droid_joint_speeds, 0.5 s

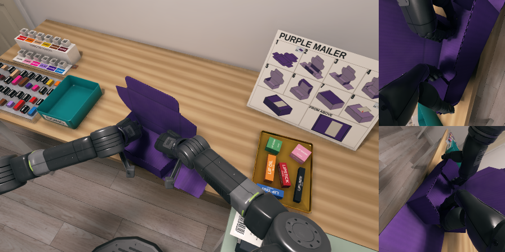R joints 63 38 -90 94 67 -32 -26, 481 -70 18, 30 -1 -96, 20 98 6, 0, tips 18 40 123, 20 55 125, 4 53 124, -12 52 122, -28 54 109. L joints 35 14 -56 101 -2 -96 11, 461 94 43, 10 58 -81, -88 44 20, 84, tips 15 3 125, 21 -97 126, 4 -97 125, -12 -95 122, -27 -94 107. Torso joints 334. Base. Camera 132 -253 754, 54 18 -83, 34 -94 2

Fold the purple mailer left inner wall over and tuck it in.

[0.00, 0.00, 0.00, 0.00, 0.00, 0.00, 0.00, 1.00, 0.000, 0.000, 0.000, 0.000, 0.000, 0.000, 0.000, 0.000, 0.000, 0.000, 0.000, 0.000, 0.000, 0.000, 0.000, -0.25, 0.22, 0.28, 0.34, 0.11, 0.45, 0.23, 0.14, 0.000, 0.000, 0.000, 0.000, 0.000, 0.000, 0.000, 0.000, 0.000, 0.000, 0.000, 0.000, 0.000, 0.000, 0.000, 0.000, 0.000, 0.000, 0.000]
